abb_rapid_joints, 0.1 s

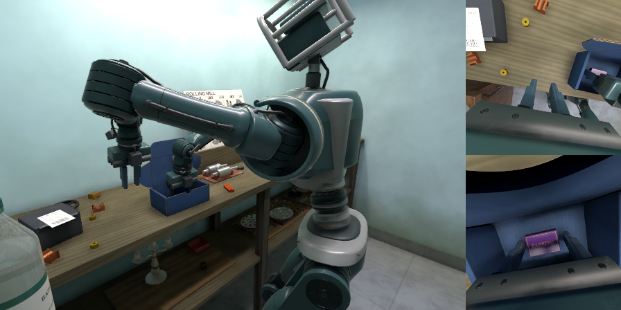R joints 89 5 -109 81 -99 73 -82, 481 19 17, 16 -7 -98, -32 -95 2, 76. L joints 118 44 -124 100 102 -65 31, 506 221 151, 17 -6 -98, -31 -95 0, 26. Torso joints 409. Base. Camera -116 735 449, 45 -85 -27, -89 -46 0
T_ROB_R: MoveAbsJ [88.5,4.9,-109.0,81.1,-99.0,72.9,-82.2], vmax, fine, tool0;
T_ROB_R: g_MoveTo 76.0;
T_ROB_L: MoveAbsJ [118.1,44.2,-124.2,100.3,102.4,-64.9,31.3], vmax, fine, tool0;
T_ROB_L: g_MoveTo 26.0;
Set_torso [408.7];
Set_base [0.0,0.0,0.0];

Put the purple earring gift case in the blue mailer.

T_ROB_R: MoveAbsJ [89.9,5.2,-108.1,82.2,-98.0,74.3,-81.8], vmax, fine, tool0;
T_ROB_R: g_MoveTo 76.3;
T_ROB_L: MoveAbsJ [118.2,44.3,-124.2,100.4,102.4,-65.0,31.4], vmax, fine, tool0;
Set_base [-0.1,0.2,0.0];
